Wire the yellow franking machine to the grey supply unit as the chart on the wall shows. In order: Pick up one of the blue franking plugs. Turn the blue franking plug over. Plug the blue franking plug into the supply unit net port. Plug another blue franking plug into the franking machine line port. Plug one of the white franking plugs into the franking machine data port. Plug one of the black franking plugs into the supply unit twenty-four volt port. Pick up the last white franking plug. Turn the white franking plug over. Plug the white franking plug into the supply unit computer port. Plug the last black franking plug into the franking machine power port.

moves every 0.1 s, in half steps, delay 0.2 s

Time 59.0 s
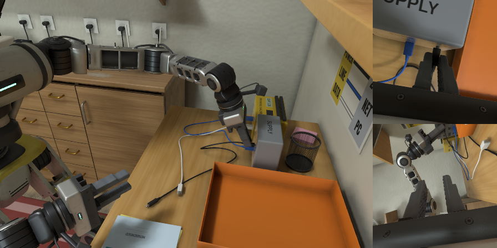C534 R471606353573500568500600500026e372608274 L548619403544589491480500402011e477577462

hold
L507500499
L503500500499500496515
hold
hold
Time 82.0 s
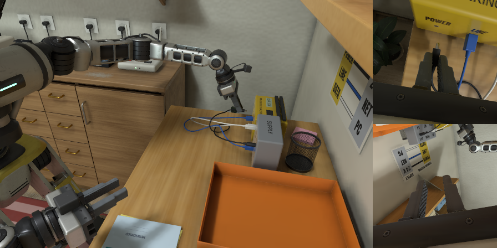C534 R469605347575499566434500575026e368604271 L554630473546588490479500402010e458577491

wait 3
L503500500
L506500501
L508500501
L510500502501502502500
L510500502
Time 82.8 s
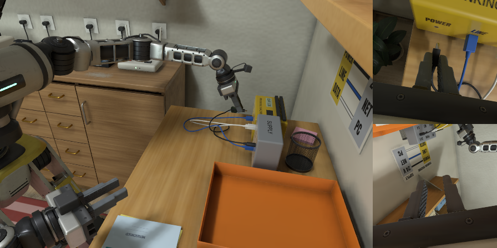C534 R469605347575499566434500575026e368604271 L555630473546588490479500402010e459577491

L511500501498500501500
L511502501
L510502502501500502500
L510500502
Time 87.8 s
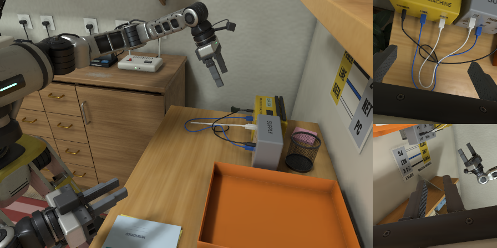C534 R469605347575499566434500575026e368604271 L532590454544589490478500402110e452567497

hold
hold
hold
hold
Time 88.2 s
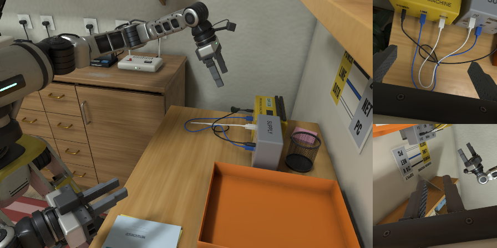C534 R469605347575499566434500575026e368604271 L532590454544589490478500402110e452567497

hold
hold
hold
hold
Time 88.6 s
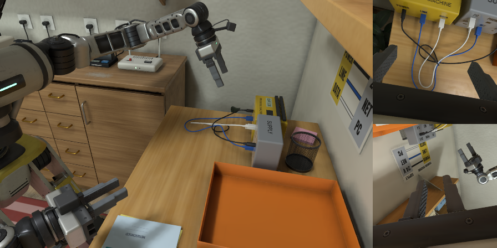C534 R469605347575499566434500575026e368604271 L532590454544589490478500402110e452567497

done
